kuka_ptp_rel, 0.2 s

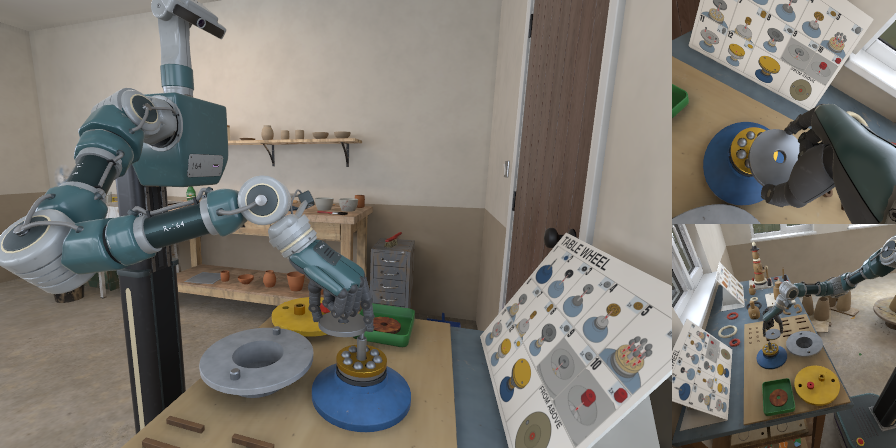R joints 20 45 -18 103 44 -69 28, 561 -253 160, -1 19 -98, 100 -3 -2, 47, tips 15 7 125, 15 93 127, 7 45 62, -10 42 56, -22 41 51. Torso joints 797. Base. Camera 701 -738 400, -29 94 -17, 95 30 1

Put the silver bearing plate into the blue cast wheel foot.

PTP_REL {A1 3.47, A2 -3.55, A3 -2.63, A4 -3.25, A5 -2.51, A6 -0.34, A7 0.14}
GRIP(32.1)
